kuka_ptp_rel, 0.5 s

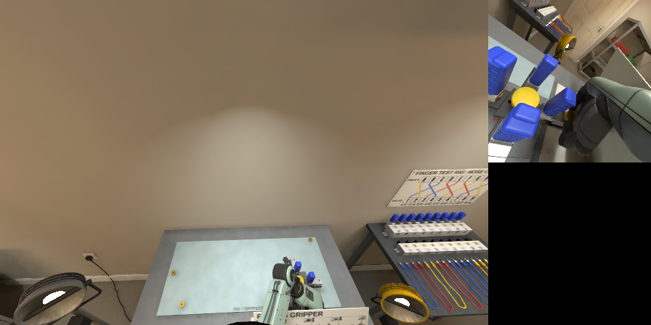R joints 21 -4 94 -38 -89 77, 371 -244 111, -13 2 -99, -18 -98 0, 13, tips 22 33 129, 24 77 131, 8 53 89, -13 49 79. Torso joints 835. Base. Camera 117 6 1071, 80 5 -60, 7 -100 0

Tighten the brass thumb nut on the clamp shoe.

GRIP(6.4)
SET_thumb({thumb_x -15.2, thumb_y 6.5, thumb_z -0.3})
SET_index({index_x 15.3, index_y -6.4, index_z -0.4})
